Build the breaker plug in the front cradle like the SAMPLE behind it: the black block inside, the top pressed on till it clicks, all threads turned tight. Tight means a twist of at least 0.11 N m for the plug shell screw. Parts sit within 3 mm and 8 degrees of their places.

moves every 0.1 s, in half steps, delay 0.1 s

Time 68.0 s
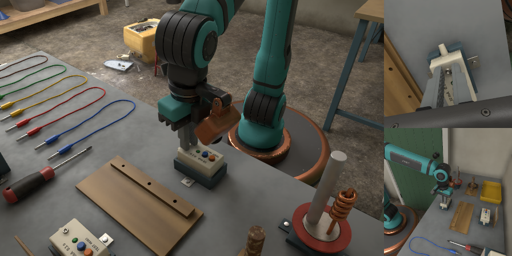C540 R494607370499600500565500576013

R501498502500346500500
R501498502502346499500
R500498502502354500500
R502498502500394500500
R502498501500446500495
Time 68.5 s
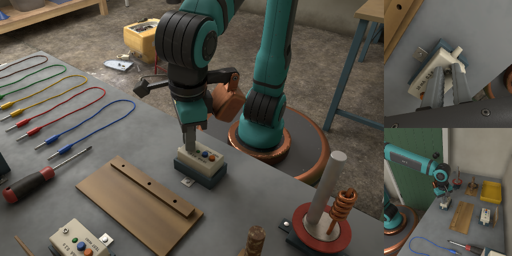C540 R494607370500600500468500595013

R502496501500520500500
R502498501500584500497
R502498501500626500500
R501498503500646500497
R501498502500652500500
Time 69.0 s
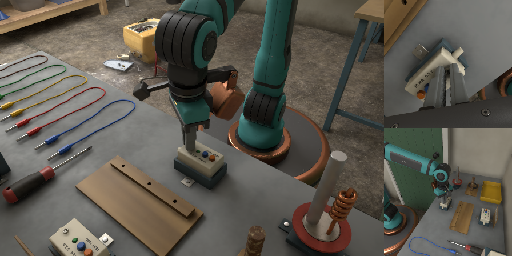C540 R494607370500600500477500597008

R500498502500654500500
R500498502500654500500
R501498502500654500500
R501498502500652500500
R501498501499652501500
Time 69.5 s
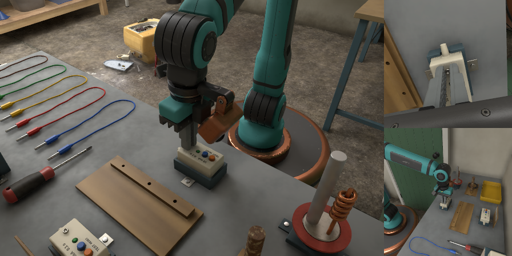C540 R494607370500600500572500570008

R502498501499654502500
R501498503500654500500
R502496502500654500500
R502496502500654500500
R502498501500654500500
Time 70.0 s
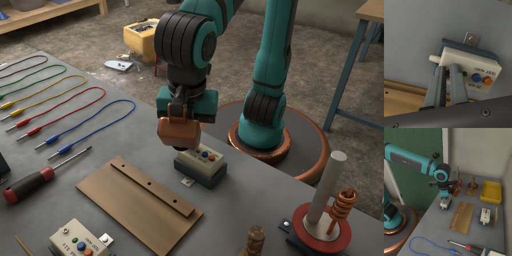C540 R494608370500600500596500474008

R501498502500654500500
R501498502500654500500
R502498501500654500500
R502498501500652500500
R501498502500652500500
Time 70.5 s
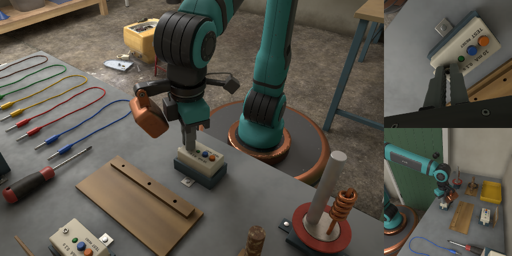C540 R494608370500600500526500403008

R502498502500652500500
R502498502502654500500
R501498502502654499500
R501498502502654499500
R501496501500654500500
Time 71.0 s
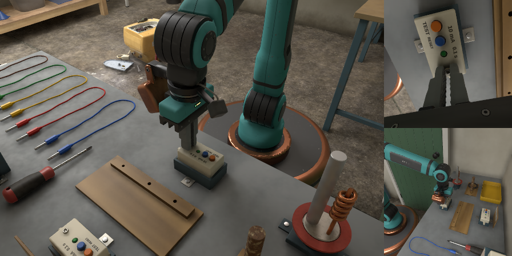C540 R494608370500600500430500429008

R502496501500646500500
R502496501500608500500
hold
hold
R502498502500508500500
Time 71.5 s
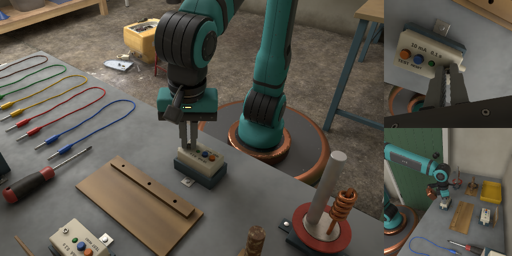C540 R494608370500600500400500506008

hold
hold
hold
R502498502500454500505
R502496502500406500500
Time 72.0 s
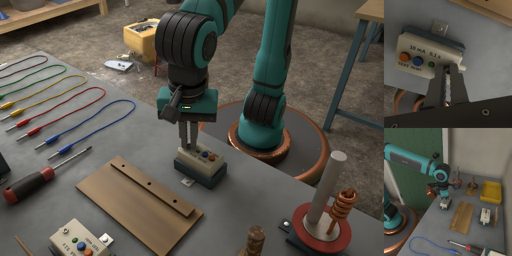C540 R494608370500600500401500510008

R502496502500368500500
R500496500500352500500
R500498500500348500500
R500498500500346500500
R502498501500346500500
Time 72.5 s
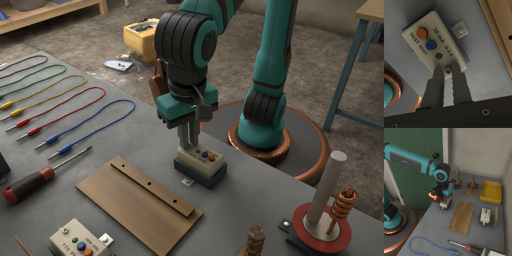C540 R494607370500600500422500437013

R501498502500346500500
R501498502500348500500
R501498502500348500500
R502498502498348500500
R502498502498346500500
